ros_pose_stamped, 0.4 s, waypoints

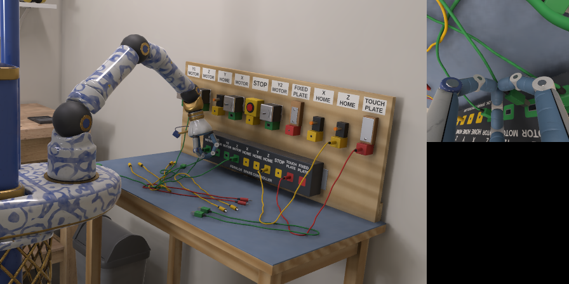R 631 39 63, 12 -33 -94, 96 26 3, 1, tips 0 -10 132, 10 3 133, -6 2 133. Base. Camera -687 -1415 582, 66 72 -23, 74 -66 7
pose: {position: {x: 0.6312, y: 0.0390, z: 0.0632}, orientation: {x: 0.600, y: 0.780, z: -0.095, w: 0.152}}
gripper: {position: 0.0013}
thumb: {thumb_x: 0.0000, thumb_y: -0.0097, thumb_z: 0.1324}
index: {index_x: 0.0095, index_y: 0.0033, index_z: 0.1333}
middle: {middle_x: -0.0059, middle_y: 0.0021, middle_z: 0.1332}
base: {forward: 0.0000, left: 0.0000, turn_left: 0.000}

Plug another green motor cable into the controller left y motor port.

pose: {position: {x: 0.6368, y: 0.0393, z: 0.0632}, orientation: {x: 0.600, y: 0.780, z: -0.095, w: 0.152}}
gripper: {position: 0.0010}
thumb: {thumb_x: 0.0000, thumb_y: -0.0074, thumb_z: 0.1310}
index: {index_x: 0.0025, index_y: 0.0013, index_z: 0.1291}
middle: {middle_x: 0.0003, middle_y: 0.0001, middle_z: 0.1297}
base: {forward: 0.0003, left: 0.0001, turn_left: 0.000}
